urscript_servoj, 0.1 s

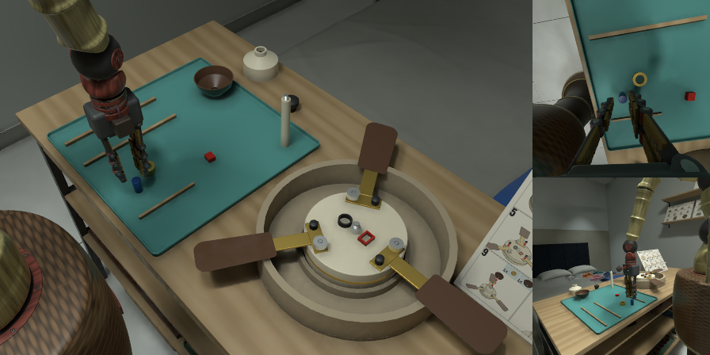R joints -34 6 47 109 0 18 127, 360 225 73, 0 0 -100, 100 -4 0, 31. Torso joints 254. Base. Camera 135 -542 868, 40 54 -74, 79 -61 -1
servoj([-0.5992, 0.0977, 0.8156, 1.9068, -0.0051, 0.3144, 2.2101])
rq_move(196)
set_torso([0.254])
set_base([0.000, 0.000, 0.0000])

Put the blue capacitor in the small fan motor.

servoj([-0.5899, 0.1089, 0.8221, 1.9000, -0.0048, 0.3037, 2.2005])
set_base([0.000, 0.000, -0.0001])
